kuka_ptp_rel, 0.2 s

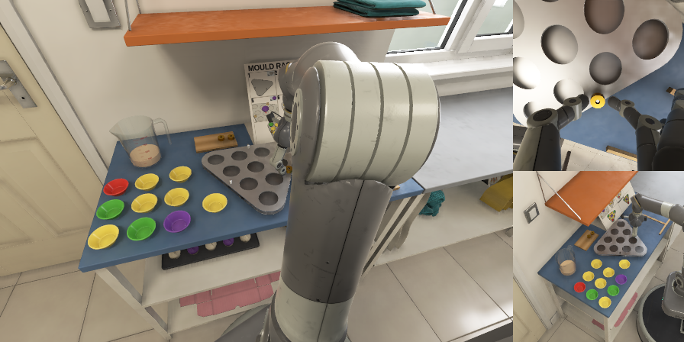R joints 46 6 12 105 -25 81 26, 441 -269 808, 1 -2 -100, 13 -99 2, 33, tips 0 -29 176, 30 125 157, 0 27 178, -30 121 161. Torso joints 423. Base. Head -31 42. Camera 11 113 1299, 63 -38 -67, -52 -86 0

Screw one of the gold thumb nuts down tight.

PTP_REL {A1 0.79, A2 -0.12, A3 0.57, A4 0.16, A5 0.49, A6 -0.37, A7 -20.89}
GRIP(32.6)
